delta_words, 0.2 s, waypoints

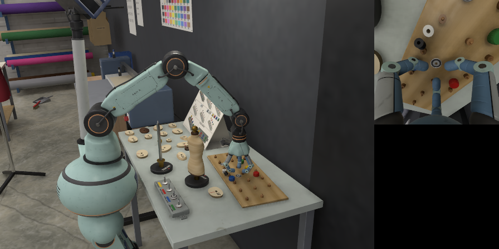R 195 745 1360, 0 100 0, 95 0 30, 36, tips 0 -26 132, 23 12 132, -23 13 132. Base. Camera 782, -2 35 94, 100 5 0

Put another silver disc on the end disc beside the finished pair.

R down 17 open 1t500500500i500500500m500500500 B500500500
